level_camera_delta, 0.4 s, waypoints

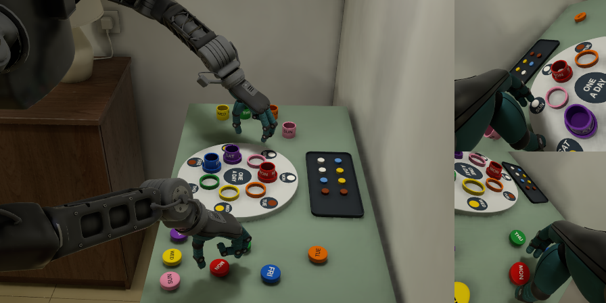R -26 753 719, -1 100 -1, 90 1 44, 59, tips 14 10 125, 24 84 125, 6 84 125, -10 40 66. L 55 729 1130, 0 100 0, -90 1 44, 59, tips 15 -10 124, 24 -84 125, 6 -84 125, -10 -40 66. Base. Camera 799, -1 57 82, 100 1 0

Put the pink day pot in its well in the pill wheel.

R500500500500500500501t500500500i500499500m500500500r500500500 L601504587500487501500t500501500i500500500m500500500r500500500 B500500500
